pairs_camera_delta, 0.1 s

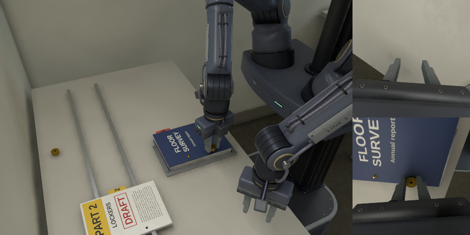R 111 88 996, 0 76 65, 84 -36 42, 22. L 198 229 779, 0 76 65, -89 -30 35, 46. Base. Camera 1510, 0 -76 -65

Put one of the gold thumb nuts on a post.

R: position x=+0 y=+1 z=+1 rotation rx=-0.4 ry=+22.1 rz=+18.7 grip=-7 | L: position x=+0 y=+0 z=+0 | base forward=+0 left=+0 turn_left=+0.0
